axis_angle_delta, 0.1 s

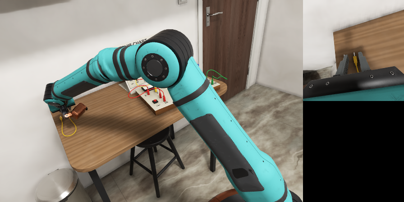R 712 733 811, 66 24 -71, 34 -94 0, 30. Base. Camera -186 347 1298, 85 -7 -52, -17 -97 -15

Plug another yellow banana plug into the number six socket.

position: -0.3 -0.2 -1.4; rotation: 0.54 -0.84 0.00 0.4; gripper: 2.3
base: 0.0 0.0 0.0
